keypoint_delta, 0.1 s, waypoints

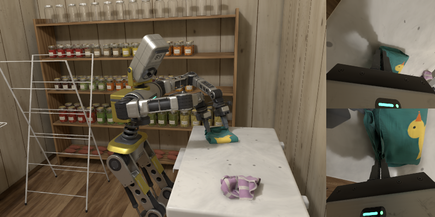R 243 640 1578, 26 96 -7, 32 -15 -94, 5. L 362 641 1623, 24 91 -34, 30 -40 -86, 5. Base. Camera 1535, -1 30 95, 100 4 0

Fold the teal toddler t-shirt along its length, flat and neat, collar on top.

R486506506515496473516492485 L481508513518487487511495491 B500500500
